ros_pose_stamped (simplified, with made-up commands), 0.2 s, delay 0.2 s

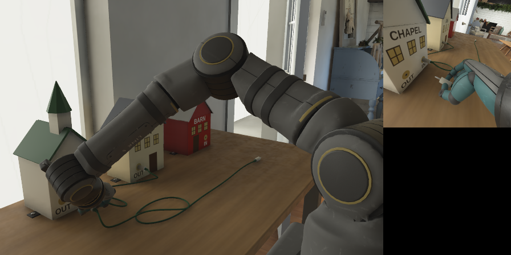R 586 9 801, 57 -5 -82, -8 -100 0, 1, tips 15 29 90, 16 47 92, 5 38 53. Base. Camera 12 436 1181, 56 -79 -27, -82 -58 0
pose: {position: {x: 0.5858, y: 0.0088, z: 0.8011}, orientation: {x: 0.953, y: -0.038, z: 0.300, w: 0.013}}
gripper: {position: 0.0014}
thumb: {thumb_x: 0.0145, thumb_y: 0.0286, thumb_z: 0.0896}
index: {index_x: 0.0156, index_y: 0.0473, index_z: 0.0915}
middle: {middle_x: 0.0054, middle_y: 0.0379, middle_z: 0.0526}
base: {forward: 0.0000, left: 0.0000, turn_left: 0.000}

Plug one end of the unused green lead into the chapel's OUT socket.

pose: {position: {x: 0.6165, y: 0.0179, z: 0.7913}, orientation: {x: 0.954, y: -0.017, z: 0.299, w: 0.004}}
gripper: {position: 0.0000}
thumb: {thumb_x: 0.0178, thumb_y: 0.0503, thumb_z: 0.0755}
index: {index_x: 0.0205, index_y: 0.0264, index_z: 0.0736}
middle: {middle_x: 0.0054, middle_y: 0.0380, middle_z: 0.0520}
base: {forward: -0.0001, left: 0.0000, turn_left: 0.000}
